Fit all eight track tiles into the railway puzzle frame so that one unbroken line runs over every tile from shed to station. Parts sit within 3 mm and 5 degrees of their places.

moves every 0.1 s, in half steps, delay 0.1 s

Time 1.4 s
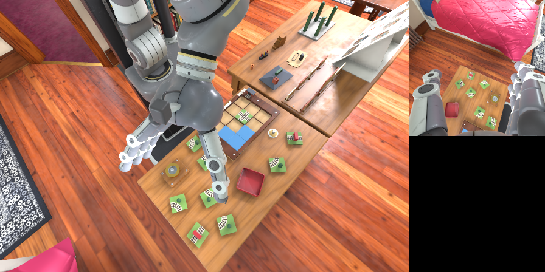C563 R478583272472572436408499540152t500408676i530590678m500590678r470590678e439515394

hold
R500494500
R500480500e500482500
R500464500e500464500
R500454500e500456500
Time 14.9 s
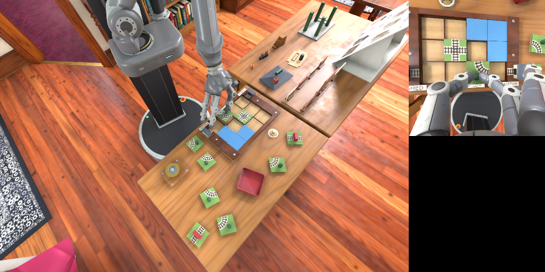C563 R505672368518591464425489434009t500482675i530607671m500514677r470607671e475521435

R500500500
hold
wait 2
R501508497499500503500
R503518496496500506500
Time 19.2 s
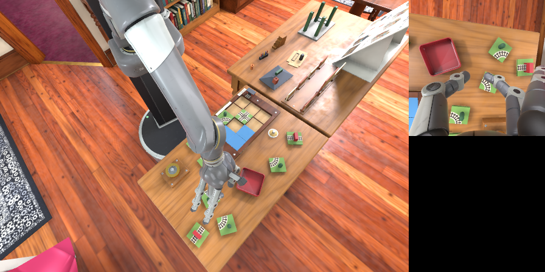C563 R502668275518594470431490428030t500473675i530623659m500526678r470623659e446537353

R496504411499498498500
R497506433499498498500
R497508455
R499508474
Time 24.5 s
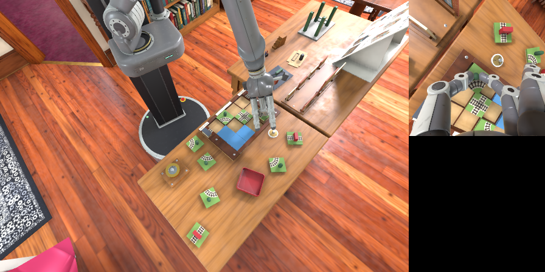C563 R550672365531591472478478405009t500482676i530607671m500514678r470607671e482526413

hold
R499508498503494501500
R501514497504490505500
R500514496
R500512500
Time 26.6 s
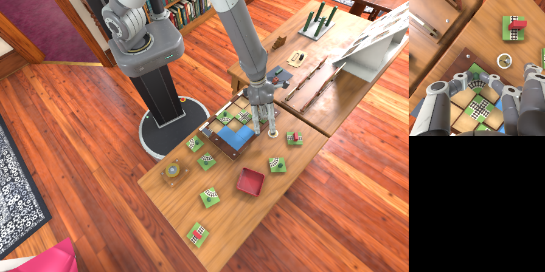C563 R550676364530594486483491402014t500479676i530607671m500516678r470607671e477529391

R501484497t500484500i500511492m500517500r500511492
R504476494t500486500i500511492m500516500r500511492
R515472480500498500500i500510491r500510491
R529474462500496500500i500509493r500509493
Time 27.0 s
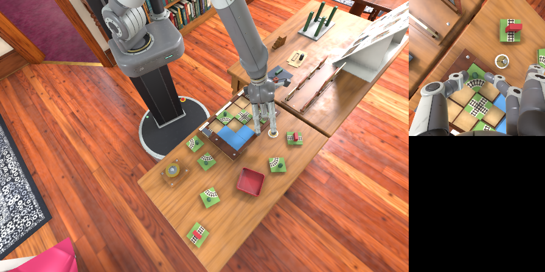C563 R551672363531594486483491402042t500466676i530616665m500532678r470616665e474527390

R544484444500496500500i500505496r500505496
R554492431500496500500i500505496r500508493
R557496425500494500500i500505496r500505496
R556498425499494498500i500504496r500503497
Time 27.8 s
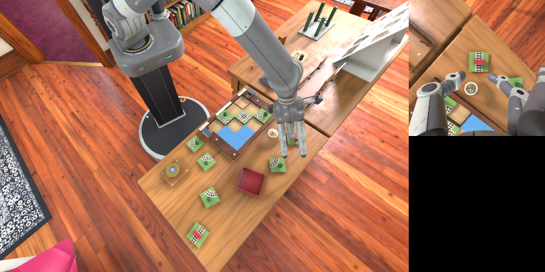C563 R570669338531594487489491401048t500463676i530624657m500534678r470624657e477541372

R508504489
R503502496
hold
hold
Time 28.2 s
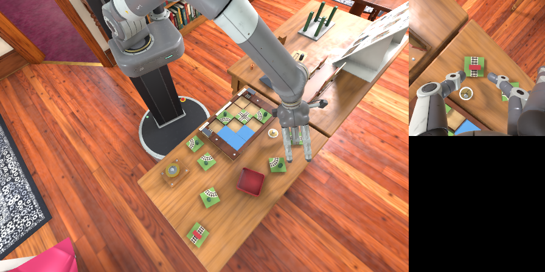C563 R572670335532594488490490401048t500463676i530625657m500534678r470624657e477543371

hold
R510512502t500505500m500494500
R519524502500498500500
R521532501t500505500
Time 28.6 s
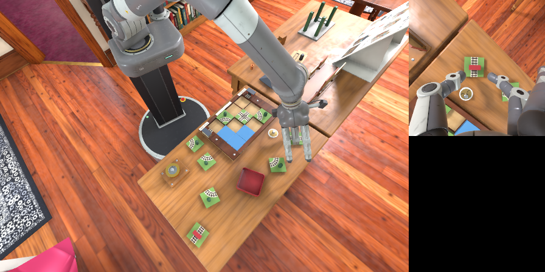C563 R574672336532594488490490401044t500465676i530625657m500532678r470624657e479546370

R518530500500498500500t500505500m500494500
R510520502t500505500m500494500
R504512500t500505500m500494500
Rt500505500m500494500
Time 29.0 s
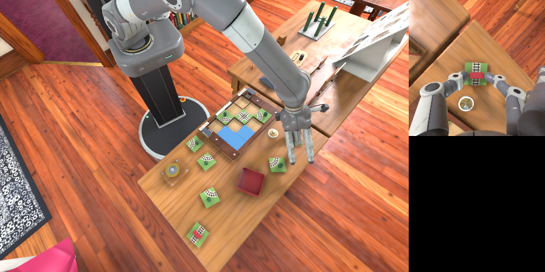C563 R577677336532594488491490401033t500470676i530625657m500526678r470624657e482550370

R500502500t500501500m500498499
Rt500504499i500497503m500492497r500498502
R500498500t500509497i500493506m500485494r500493506
R498488501t500511496i500493506m500481493
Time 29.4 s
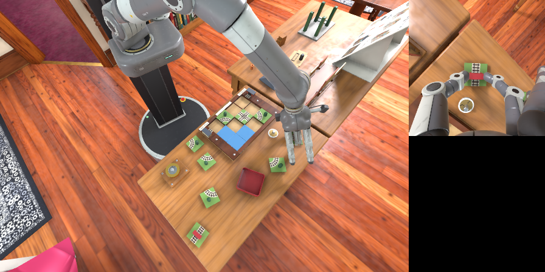C563 R577678336532594488491490401028t500472676i530623659m500523678r470623659e482551370

R496474502t500511496i500492506m500483494r500492506
R491460509500494500500t500512496i500492506m500483494r500492506
R480452518498488501500i500492506r500492506
R461456536498480501500i500492505r500492505
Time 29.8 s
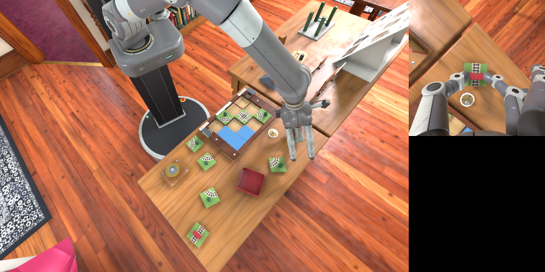C563 R575670338532594489495490401026t500473676i530613666m500523678r470613666e478544371

R448466553499472503500i500492505r500492505
R437480558497468504500i500492505r500492505e450454497
R434488562497466504500i500492505r500492505
R433494564497468504500i500492505r500492504
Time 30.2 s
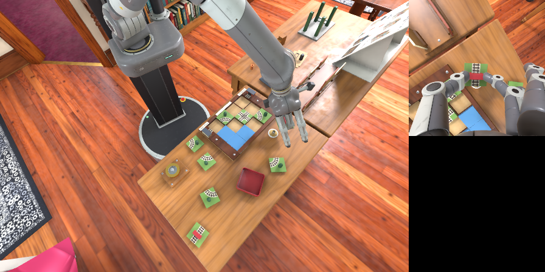C563 R562665351533594494519487403026t500473676i530604672m500523678r470604672e467533372

R432496567497468504500
R432500567497468504500
R431502565497470504500i500499500r500496502
R432504567499468503500
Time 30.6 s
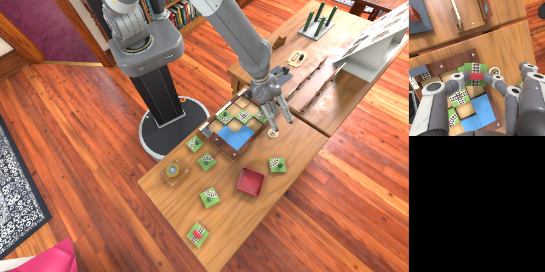C563 R546664366532595499542484410026t500473676i530598675m500523678r470597675e459524375

R433504564499468503500
R434508562497468504500i500498501
R438512560497468504500
R450518550498474501500
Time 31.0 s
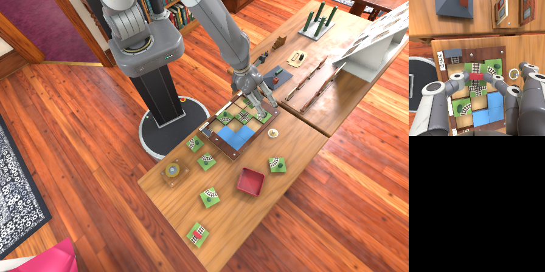C563 R532666380531595504563483424026t500473676i530597676m500523678r470595677e453520378

R465522534498482501500
R481522520501490502500
R492520511501496502500
R496514502
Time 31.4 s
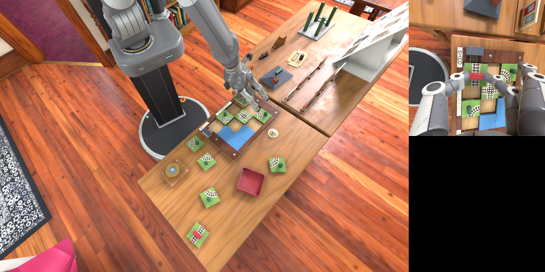C563 R527671385530595506570483430026t500473676i530596676m500523678r470595677e455520379

R498506501
R500502500
hold
hold
hold
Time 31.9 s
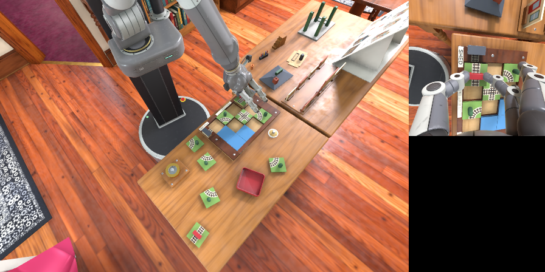C563 R527672385530595506570483430026t500473676i530596676m500523678r470595677e456520379

R500506500498500501500
R502514499497500504500
R503516501
R500512500
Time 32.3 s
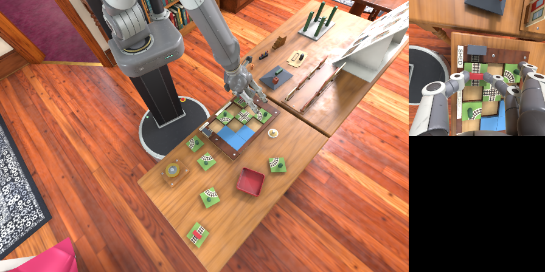C563 R527674385528596505570483430026t500473676i530596676m500523678r470595677e459521380

R499506503
R497504504
R498506501507500501500
R500506496515500500500
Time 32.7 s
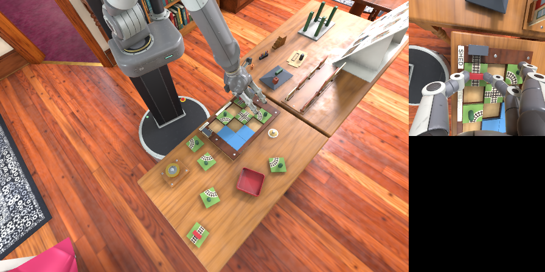C563 R527675386528596507570485430026t500473675i530596676m500523678r470594677e459523378

R500506491517500499500
R500506496513500499500
hold
hold
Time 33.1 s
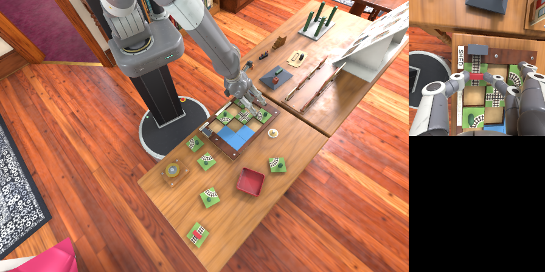C563 R527676385528595515570490429026t500473675i530596676m500523678r470595677e454528366

hold
R500500500t500509497i500499500m500487496
Rt500503499i500499500m500495499
R500498500t500499500i500501500m500501500
Rt500498500i500501500m500502500
R500496500t500497500m500503500e490504489
R499492498t500496500m500503500e489502490
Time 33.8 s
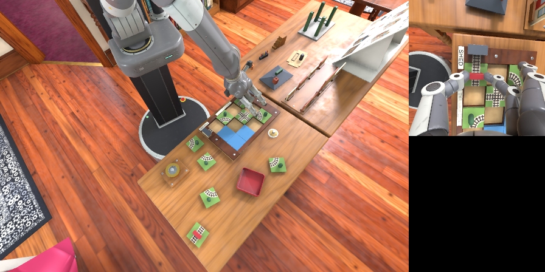C563 R527676385528595515570490429030t500472675i530596676m500525678r470595677e454528366

R500482496t500494500i500514492m500507500r500515492e486494498
R502472495t500496500i500521487m500506500r500520488e478488499
R508464479500504500500i500520487r500521487e471490496
R513462456502510499500i500514490r500516489e466494489
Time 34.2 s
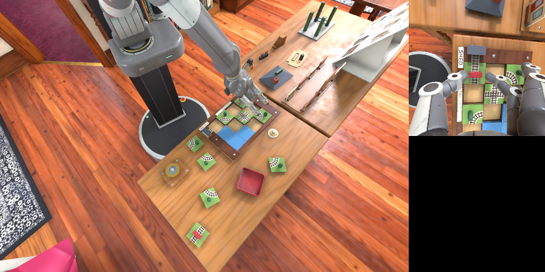C563 R527672384529595515570490429040t500467676i530607671m500531678r470605671e450527365

R522472430502514499500i500510492r500512491e472506478
R529484411502518499500i500507494r500507494
R532494403502520499500r500503497
R531498401500520500500i500503498r500503497
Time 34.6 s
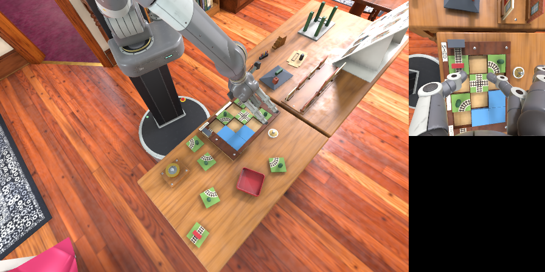C563 R532666370531594513562491422043t500466676i530622659m500532678r470622659e444528361

R531502401500518500500r500505496
R532504403499518498500
R531504401499518498500
R532504403499518498500r500501499e506538471
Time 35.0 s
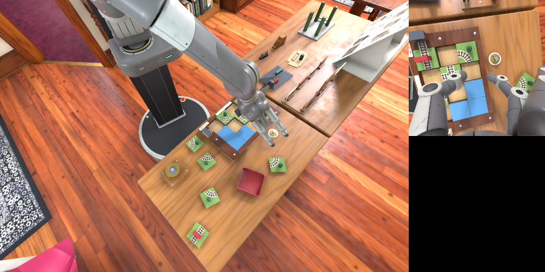C563 R539666348532594509550491414043t500466676i530625657m500532678r470624658e445534355

R531506401499518498500
R531508401499520498500
R532508403499520498500
R533506405496518497500
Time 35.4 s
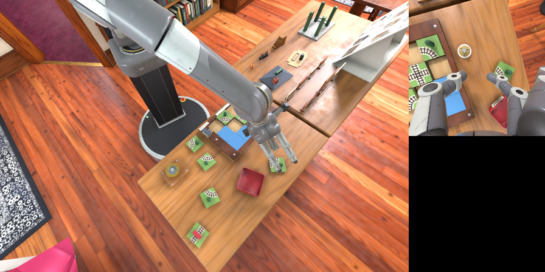C563 R546668323534594505535492407043t500466676i530625657m500532678r470625657e448546347

R526506419496516497500
R520506440499514498500
R514506458499510498500
R508504474497506499500
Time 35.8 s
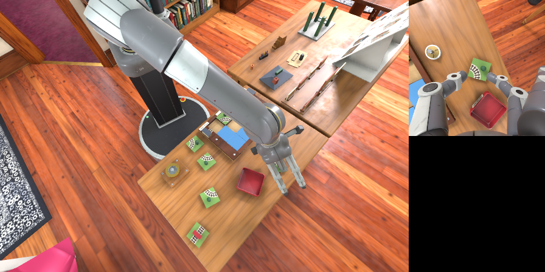C563 R551669308535594501525491404043t500466676i530625657m500532678r470625657e452553345

R504502489
R503502496
R501502497
hold
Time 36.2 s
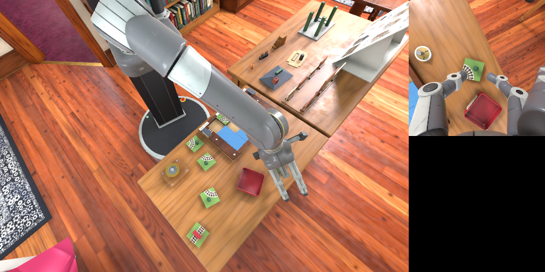C563 R553670304535594499523490403043t500466676i530625657m500532678r470625657e453555344

hold
hold
R503506501t500504500m500495500
R505512502
R510518502t500504500m500495500
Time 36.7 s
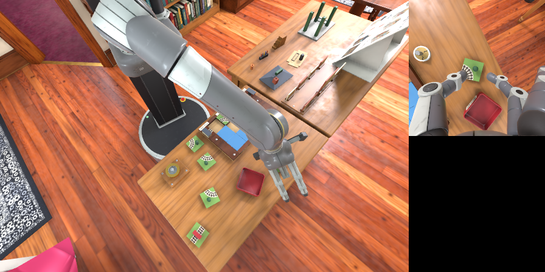C563 R553671304535594499523490403042t500466676i530625657m500532678r470625657e454555344

R512522503t500504500m500495500
R512524503t500504500m500495500
R512522503t500504500m500495500
R508516503t500504501m500495500
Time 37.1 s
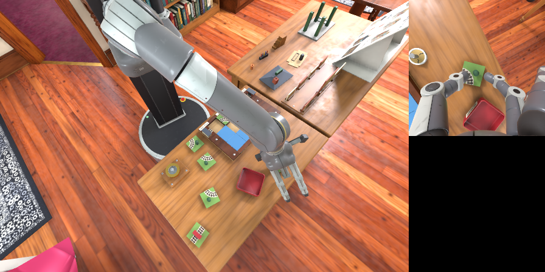C563 R555676304535594499523490403031t500471676i530625657m500525678r470625657e456558344

R503510501t500504501m500495500
R500504500t500504500m500495500
Rt500506500m500494500
Rt500506500m500494500
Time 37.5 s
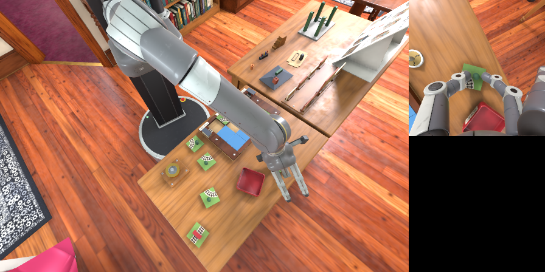C563 R556678305535594499523490403020t500476676i530625657m500519678r470625657e458560344

Rt500505500m500494500
Rt500505500m500499500
Rt500501499m500498499
Rt500505498i500498502m500491496r500497502
R500498500t500509496i500493506m500484493r500494505
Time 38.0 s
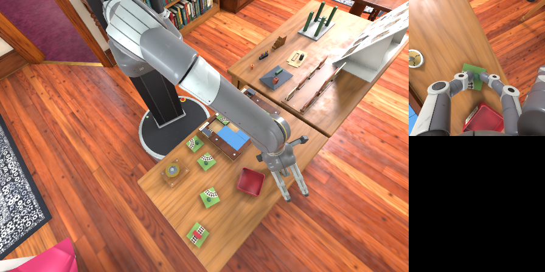C563 R556678305535594499523490403012t500481676i530625657m500516679r470625657e458560344

R498488501500502500500t500512496m500481492r500493506
R498476505500504500500i500492506r500492506e490484502
R493468519499510498500t500511496i500492506r500492506e488464512
R487470533499518498500i500492506r500492506
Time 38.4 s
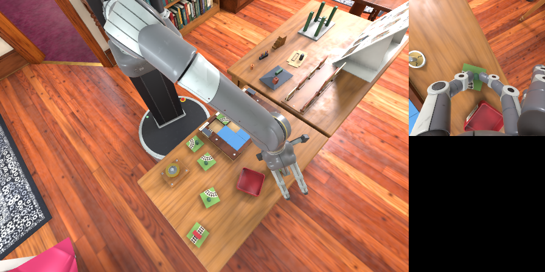C563 R556675306535593498520490403009t500482676i530617664m500514678r470616664e456556345

R481474549497524499500i500492505r500492505
R475482560495530498500i500492505r500492505
R472488568495532498500i500492505r500492505
R471490571495532498500i500492505r500492505
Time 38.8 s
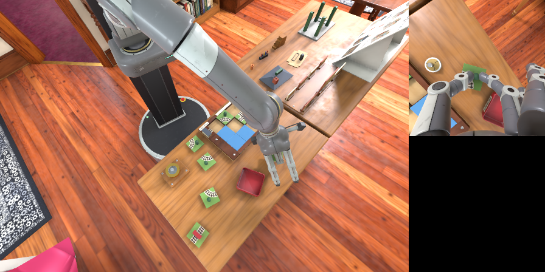C563 R551670317536593488500487401009t500482676i530607670m500514678r470607670e459539359

R472492568496532500500i500492504r500492505
R472494568496532500500e542450600
R476494562496530500500e538462595
R478496557496526500500i500496502e540472594
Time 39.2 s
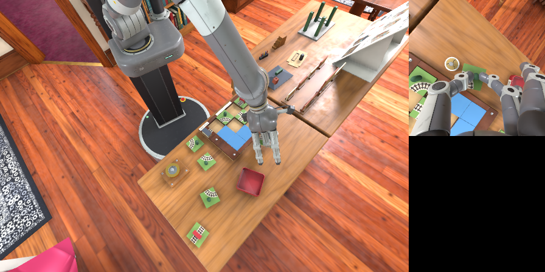C563 R545668332533591476476484404009t500482676i530598675m500514678r470599675e468527380

R481500553496524500500
R483502548496524502500
R484502545496524502500
R485502543496522502500
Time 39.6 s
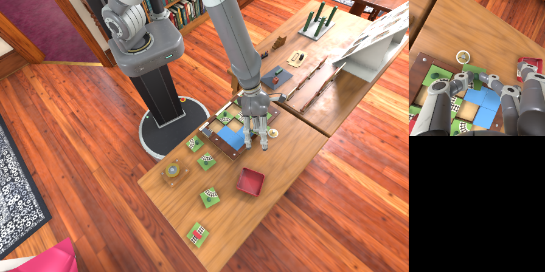C563 R541668342529591469460482410009t500482676i530595676m500514678r470598675e474524395

R484504541496520502500
R487508533496518502500
R492512521496512502500
R496514511498506501500
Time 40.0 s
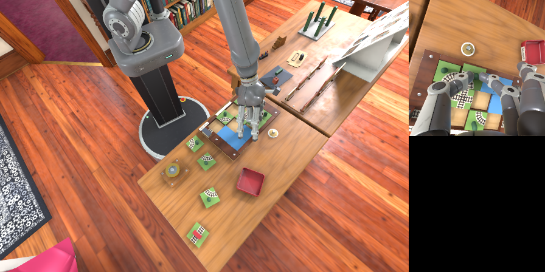C563 R538669351524590463447480418009t500482676i530595677m500514678r470598675e480525412

R497512504
R498508501
hold
hold
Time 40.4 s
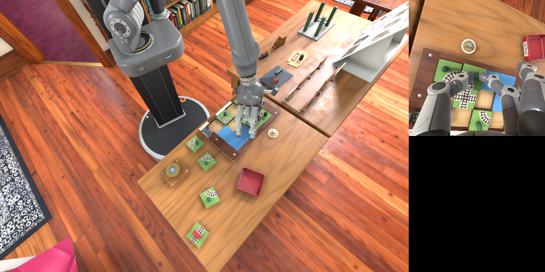C563 R537671352522590462444480419009t500482676i530595677m500514678r470598675e483527416

hold
R499508498504498498500
R498514496508494498500
R498514496
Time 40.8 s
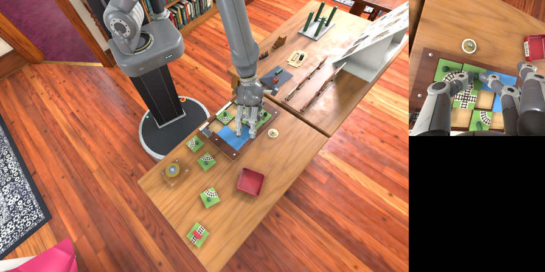C563 R537673352523590464445481418009t500482676i530595677m500514678r470598675e482527412

R500510500
R502508508502500499500
R501504506
R497504499508500498500
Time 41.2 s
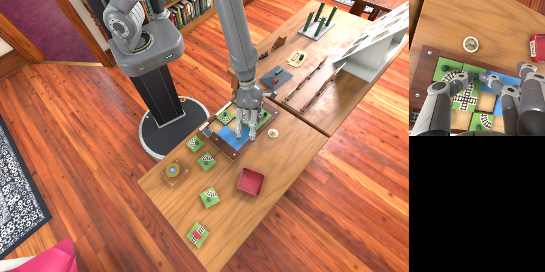C563 R537675352524591466446483417009t500482676i530595677m500514678r470598675e483528410

R498506496515500500500
R501508493515500500500
R501506493513500499500
hold
